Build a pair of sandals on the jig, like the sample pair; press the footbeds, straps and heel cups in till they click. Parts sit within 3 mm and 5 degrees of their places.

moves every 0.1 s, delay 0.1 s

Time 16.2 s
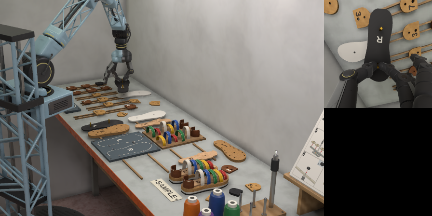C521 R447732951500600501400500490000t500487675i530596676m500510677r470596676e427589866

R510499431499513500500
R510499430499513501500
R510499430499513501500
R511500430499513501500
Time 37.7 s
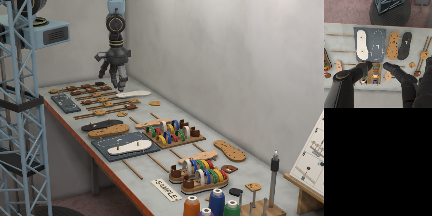C521 R455688795502600501453500588029t500472676i530624657m500524678r470624657e448501792

R487537542t500504500m500499501
R487536542t500503500i500501499m500496500r500501499
R487536543500499500500t500515495i500497503m500478491r500497503
R487537543500499501500t500500501i500501499m500501501r500501499
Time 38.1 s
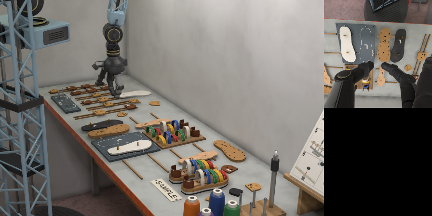C521 R449703812501600500453500588016t500478675i530623658m500517677r470623658e461517812

R487538542t500497502
R487538541m500513505
R488539539500500500500
R488541538
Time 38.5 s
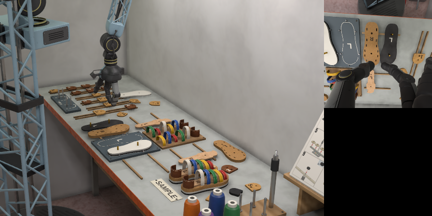C521 R444719829500600500452500588018t500478676i530624657m500519678r470624657e467534833

R490540530
R494536520
R497525510
R499513504
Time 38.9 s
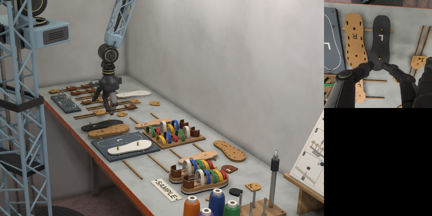C521 R440736840500600499452500588019t500478676i530624657m500520678r470624657e469554850

hold
hold
hold
R498508500e505509497
